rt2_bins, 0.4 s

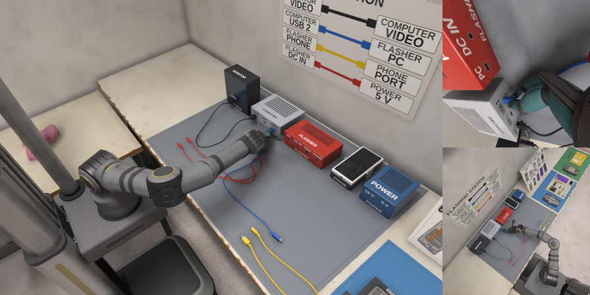R 637 -97 35, 86 51 -4, -9 6 -99, 0, tips 11 32 104, 13 46 106, 6 38 52. Base. Camera 73 -718 796, 35 62 -70, 81 -57 -11

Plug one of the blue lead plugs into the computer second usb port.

0 124 128 127 128 128 128 255 128 128 128 128 128 128 128 128 128 128 128 128
